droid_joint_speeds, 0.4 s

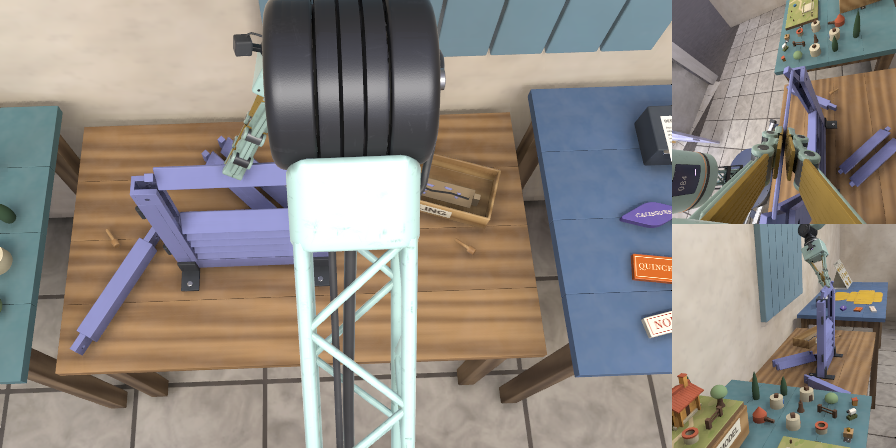R joints 10 40 95 30 74 82, 731 39 460, -30 54 -78, 87 -17 -45, 5. Torso joints 209. Camera 215 -14 1428, 36 -8 -93, -22 -98 0

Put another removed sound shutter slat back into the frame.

[-0.01, 0.02, 0.01, 0.00, -0.03, 0.00, 1.00, 0.000]
